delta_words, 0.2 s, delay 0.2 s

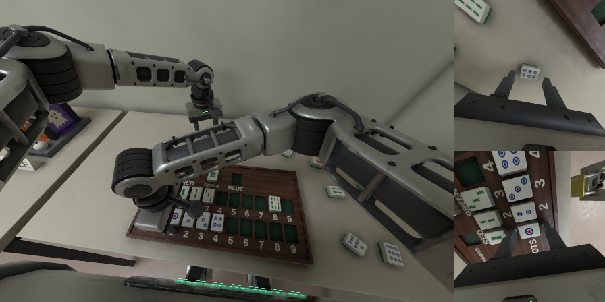R -134 406 122, 0 100 0, -12 0 -99, 56. L -74 389 421, 0 100 0, -94 0 -33, 56. Base. Head 5 50. Camera 441, 0 77 64, 100 0 0

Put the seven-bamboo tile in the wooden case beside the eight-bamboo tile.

R right 3 up 20 away 2 cw 3 L right 0 B500500500 E500499
